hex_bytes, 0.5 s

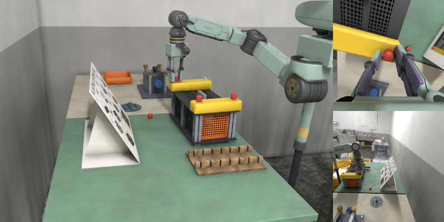R 49 350 1361, -1 100 0, -86 0 -51, 32. Base. Camera 549, 1 35 94, 100 -2 0

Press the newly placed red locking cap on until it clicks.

8048047EF800800800FD7800800800
